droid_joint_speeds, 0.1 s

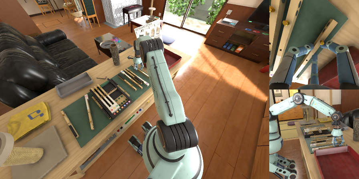R joints 34 53 59 7 59 52, 520 -365 32, 1 0 -100, 1 -100 0, 24, tips 0 -9 146, 21 14 146, -21 14 147. Torso joints 195. Base. Camera 28 159 673, 41 -40 -82, -70 -71 0

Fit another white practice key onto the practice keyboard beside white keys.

[0.00, 0.00, 0.00, 0.00, 0.00, 0.00, 0.93, 0.000, 0.000, 0.000, 0.000, 0.000, 0.000, 0.000, 0.000, 0.000, 0.000, 0.000, 0.000, 0.00]
